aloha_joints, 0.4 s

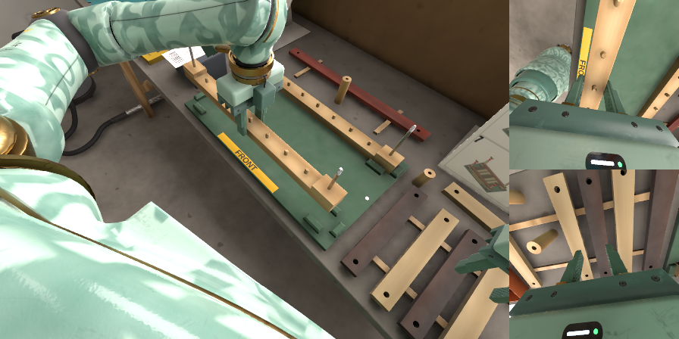R joints 85 57 -82 132 117 -112 124, 383 -217 894, 0 0 -100, 23 97 0, 42. L joints 76 54 -64 124 127 -129 6, 419 237 917, -1 1 -100, 96 -26 -1, 36. Torso joints 268. Base. Head 35 59. Camera 152 39 1286, 42 30 -86, 57 -82 0
[1.319, 0.944, -1.124, 2.157, 2.220, -2.251, 0.113, 0.32, 1.488, 0.989, -1.435, 2.299, 2.038, -1.957, 2.170, 0.38, 0.268, 0.000, 0.000, 0.000, 0.612, 1.028]

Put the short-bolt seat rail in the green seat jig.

[1.193, 0.878, -1.135, 2.142, 2.035, -2.180, 0.089, 0.23, 1.478, 0.960, -1.448, 2.308, 2.010, -1.942, 2.222, 0.38, 0.268, 0.000, 0.000, 0.000, 0.610, 1.029]
